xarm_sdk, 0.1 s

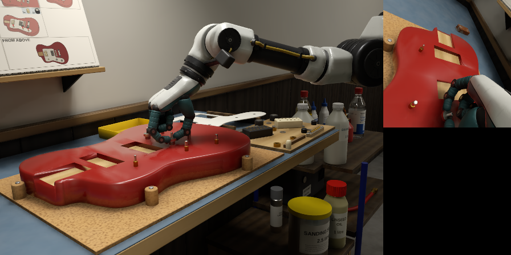R 626 -226 52, 0 0 -100, 100 10 0, 2, tips 11 34 107, 24 57 108, 7 45 69, -10 41 63, -22 41 56. Base. Camera 736 479 258, -21 -95 -24, -97 22 -4
arm.set_servo_cartesian([625.9, -226.3, 52.4, 180.0, 0.1, 95.5])
arm.set_gripper_position(15)
arm.move_thumb(10.9, 34.4, 106.7)
arm.move_index(23.7, 57.2, 107.6)
arm.move_middle(6.6, 44.8, 69.4)
arm.move_ring(-9.8, 40.6, 62.5)
arm.move_little(-21.5, 40.6, 56.4)
base.move(0.0, 0.0, 0.0)

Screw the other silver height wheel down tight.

arm.set_servo_cartesian([626.1, -226.4, 51.8, 180.0, 0.0, 95.5])
arm.set_gripper_position(0)
arm.move_thumb(18.0, 38.3, 104.2)
arm.move_index(19.8, 53.7, 105.1)
arm.move_middle(6.5, 44.8, 69.5)
arm.move_ring(-9.9, 40.6, 62.3)
arm.move_little(-21.3, 40.6, 56.0)
base.move(0.2, 0.0, 0.0)
